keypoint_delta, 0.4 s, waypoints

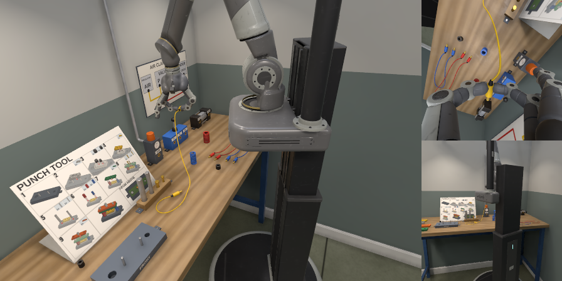R -166 414 1007, 1 99 10, -100 0 3, 6, tips 0 -19 156, 30 94 176, 0 11 158, -30 108 170. Base. Camera 693, -3 50 87, 100 6 0

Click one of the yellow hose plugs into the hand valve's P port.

R503567551478500507495500487t500518489i500500500m500471479r500501499 B500500500
